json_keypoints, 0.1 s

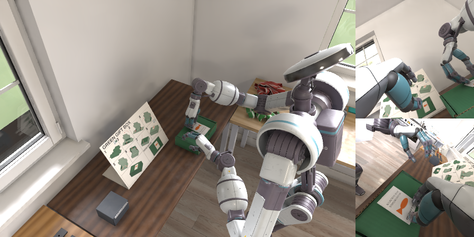R 641 -40 95, 1 -8 -100, -13 99 -8, 26, tips 21 35 153, 29 81 154, 6 81 155. L 534 152 159, 84 2 -53, -53 -2 -85, 50, tips 21 -22 153, 30 -93 155, 6 -93 154. Base. Camera -60 1040 1361, 44 -57 -69, -79 -62 1
{"right": {"points": [640.7, -30.6, 214.4, 644.4, -63.1, 96.6, 638.3, -17.2, 92.9], "thumb": [21.1, 34.5, 153.5], "index": [29.3, 81.4, 154.4], "middle": [5.6, 81.4, 154.7]}, "left": {"points": [432.1, 149.3, 223.2, 514.7, 151.0, 129.3, 552.3, 152.7, 188.8], "thumb": [21.4, -22.5, 153.1], "index": [30.1, -93.5, 154.7], "middle": [6.0, -93.2, 154.5]}, "base": [0.0, 0.0, 0.000]}

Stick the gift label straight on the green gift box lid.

{"right": {"points": [620.0, -32.7, 209.8, 623.5, -67.5, 92.5, 617.0, -19.3, 88.1], "thumb": [20.9, 34.7, 153.5], "index": [30.3, 85.3, 156.4], "middle": [5.8, 83.2, 155.8]}, "left": {"points": [431.9, 149.0, 223.3, 514.4, 150.8, 129.3, 552.2, 152.5, 189.1], "thumb": [21.3, -22.6, 153.0], "index": [30.1, -93.6, 154.7], "middle": [6.0, -93.0, 154.4]}}
